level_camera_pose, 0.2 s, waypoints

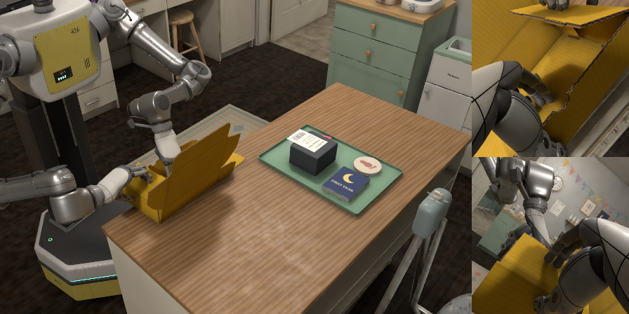R -295 889 997, 42 77 48, 50 -64 58, 51, tips 13 17 135, 25 84 136, 7 85 135, -11 84 131. L -229 960 1135, -5 99 10, -48 -11 87, 65, tips 12 -12 134, 23 -90 135, 6 -96 134, -11 -89 131. Base. Camera 1822, -1 62 79, 100 1 0
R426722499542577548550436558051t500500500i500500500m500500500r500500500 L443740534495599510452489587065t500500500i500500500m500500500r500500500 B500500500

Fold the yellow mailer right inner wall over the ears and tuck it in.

R427724498541579546552439559025t502523495i499487498m500493499r500497500 L442744535492599515453483587050t500497500i501499501m500503501
